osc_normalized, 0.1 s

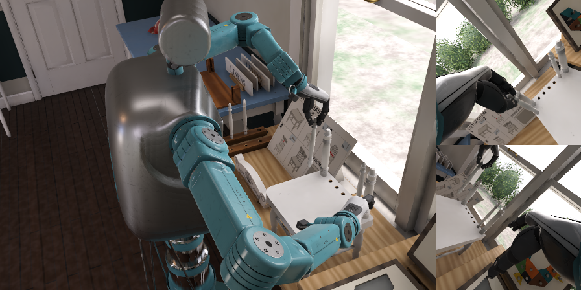R 416 -300 363, 34 25 -91, 73 54 42, 96, tips 15 -12 123, 21 106 124, 4 106 125. L 459 55 447, 0 0 -100, -100 -1 0, 7, tips 15 -35 124, 24 -56 126, 7 -57 125. Base. Camera -70 -994 1216, 16 79 -59, 97 -25 -7

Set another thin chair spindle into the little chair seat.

[0.000, 0.000, 0.000, 0.000, 0.000, 0.000, -1.00, 0.000, 0.000, 0.000, 0.000, 0.000, 0.000, 0.000, 0.000, 0.000, 0.043, -0.140, -0.008, -0.001, 0.001, -0.056, 1.00, 0.000, 0.000, 0.000, 0.000, 0.000, 0.000, 0.000, 0.000, 0.000, 0.000, 0.000, 0.000]
